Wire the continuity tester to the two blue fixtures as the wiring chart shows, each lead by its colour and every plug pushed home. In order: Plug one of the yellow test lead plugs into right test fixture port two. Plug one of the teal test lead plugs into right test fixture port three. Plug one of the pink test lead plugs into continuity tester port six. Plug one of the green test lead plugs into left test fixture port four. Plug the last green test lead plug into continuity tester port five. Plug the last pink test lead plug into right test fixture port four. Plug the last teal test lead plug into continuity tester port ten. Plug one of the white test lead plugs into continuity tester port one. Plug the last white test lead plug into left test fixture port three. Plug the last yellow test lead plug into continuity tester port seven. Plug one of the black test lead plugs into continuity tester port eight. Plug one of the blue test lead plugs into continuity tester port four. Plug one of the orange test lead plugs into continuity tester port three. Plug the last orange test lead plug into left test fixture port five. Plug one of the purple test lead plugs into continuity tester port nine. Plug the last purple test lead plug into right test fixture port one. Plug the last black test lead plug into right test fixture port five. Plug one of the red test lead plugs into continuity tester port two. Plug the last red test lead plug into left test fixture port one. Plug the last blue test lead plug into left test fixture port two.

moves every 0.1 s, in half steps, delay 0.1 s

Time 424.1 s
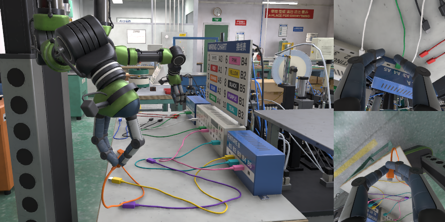C512 R477552380499600501407499537001t500490643i512501641m488516647e418500461 L513566597516599493462512592019t500519645i512482646m488482646e429500560

L438508327484456500500
L440514325482460500500
L442520324482462500500
L444524324482462500500
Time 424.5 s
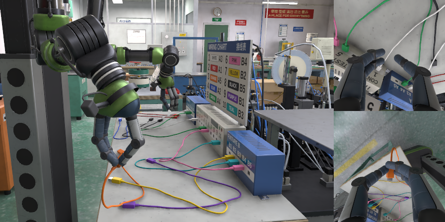C512 R477552380499600501407499537001t500490643i512501641m488516647e418500461 L504566569519598491440519578019t500519645i512482646m488482646e419498563

L446528324482464500500
L447530321482462502500
L451530321482462502500
L451528319482458504500
